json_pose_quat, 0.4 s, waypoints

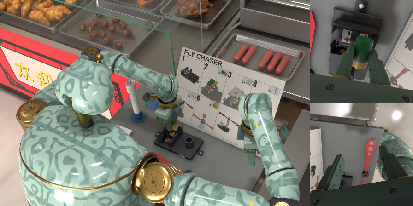R 362 -378 1030, 0 0 -100, -94 -34 0, 60. L 442 -19 882, -1 -1 -100, 100 1 -1, 25. Base. Camera -341 -650 2062, 52 46 -72, 55 -82 -13
{"right": {"position": [0.362, -0.378, 1.030], "rotation": [0.000, -0.819, 0.574, -0.001], "gripper": 0.060}, "left": {"position": [0.442, -0.019, 0.882], "rotation": [0.002, 0.704, 0.710, -0.006], "gripper": 0.025}, "base": [0.000, 0.000, 0.000]}

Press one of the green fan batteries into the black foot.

{"left": {"position": [0.442, -0.019, 0.878], "rotation": [0.003, 0.704, 0.710, -0.005], "gripper": 0.000}}
